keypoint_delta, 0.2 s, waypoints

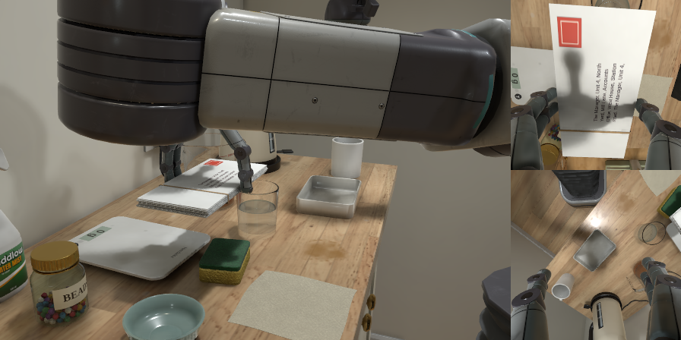R 176 90 933, 0 100 0, -91 0 -42, 126, tips 0 -75 146, 12 74 147, -12 74 147. L -73 230 691, 1 100 0, 93 -1 -37, 109, tips 0 65 146, 12 -61 147, -12 -61 147. Camera 381, 0 30 95, 100 -1 0

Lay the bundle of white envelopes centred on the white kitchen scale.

R500500500501500500501500500 L451518503483501503512499495t500488502i500509501m500509501
